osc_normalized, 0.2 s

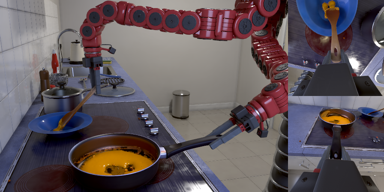R 129 529 978, 62 58 -53, 68 -73 0, 33. L 631 469 1055, -2 -4 -100, 93 -37 0, 29. Camera -96 1245 1315, 52 -81 -26, -84 -54 0

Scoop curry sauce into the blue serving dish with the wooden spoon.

[-0.001, 0.000, 0.000, 0.000, 0.000, 0.000, 0.29, -0.023, -0.039, 0.000, 0.000, 0.000, 0.000, 1.00]
